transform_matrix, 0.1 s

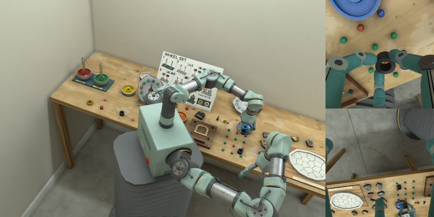R 355 -327 313, 0 0 -100, -17 99 0, 142, tips 0 -82 147, 71 41 147, -71 41 147. L 587 88 100, 0 0 -100, 73 -69 0, 25, tips 0 24 146, 12 -7 142, -20 -13 146. Base. Camera -388 -838 1409, 30 65 -70, 94 -33 10
right matrix: -0.986 -0.169 0.002 0.355 -0.169 0.986 -0.002 -0.327 -0.001 -0.002 -1.000 0.313; gripper: 0.142; thumb: 0.000 -0.082 0.147; index: 0.071 0.041 0.147; middle: -0.071 0.041 0.147
left matrix: 0.686 0.727 -0.001 0.587 0.727 -0.686 0.002 0.088 0.001 -0.002 -1.000 0.100; gripper: 0.025; thumb: 0.000 0.024 0.146; index: 0.012 -0.007 0.142; middle: -0.020 -0.013 0.146
base: 0.000 0.000 0.000

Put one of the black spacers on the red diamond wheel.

right matrix: -0.986 -0.169 0.001 0.355 -0.169 0.986 -0.001 -0.327 -0.001 -0.002 -1.000 0.313
left matrix: 0.513 0.859 -0.002 0.583 0.859 -0.513 0.002 0.104 0.001 -0.003 -1.000 0.113; gripper: 0.010; thumb: 0.000 0.017 0.143; middle: -0.014 -0.003 0.143
